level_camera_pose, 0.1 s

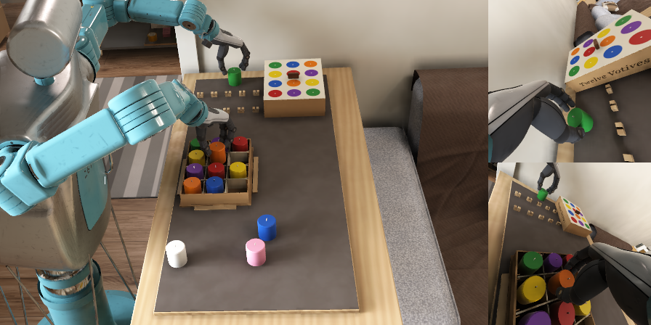R -129 910 1214, 0 100 0, 73 0 68, 35, tips 15 22 124, 23 72 125, 6 72 125. L -93 931 1633, 0 100 0, -88 0 -47, 44, tips 15 -18 124, 24 -76 125, 7 -77 125. Base. Camera 997, -4 62 78, 100 6 0
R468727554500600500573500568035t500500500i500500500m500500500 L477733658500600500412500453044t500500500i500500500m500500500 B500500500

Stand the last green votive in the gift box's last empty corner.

R468731554501600500573500568020t500509499i500496500m500495499 L477735658500600500412500453041t500496500i499501500m500501500
